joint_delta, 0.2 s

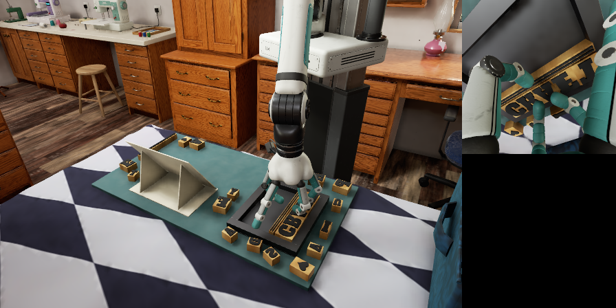R joints -46 53 97 9 29 -78, 429 413 50, -3 7 -100, -45 89 8, 34, tips 0 -25 133, 111 -36 131, 14 21 133, -15 20 133, -109 -35 133. Torso joints 741. Base. Camera 847 866 567, -42 -74 -52, -86 51 -4

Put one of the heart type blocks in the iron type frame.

R495499470483533442504t500499500i502499498m501501500r499501500l497499496
